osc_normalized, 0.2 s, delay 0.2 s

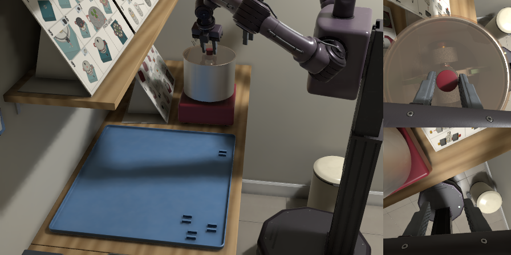R 424 -171 285, 0 0 -100, -15 -99 0, 52. L 535 16 293, 0 -37 -93, -100 1 0, 35. Base. Camera 8 1687 1008, 29 -80 -52, -94 -34 1

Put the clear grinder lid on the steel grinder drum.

[0.000, 0.000, 0.000, 0.000, 0.000, 0.000, 0.06, 0.004, 0.000, 0.003, 0.000, 0.000, 0.000, 0.21, 0.000, 0.000, 0.000]
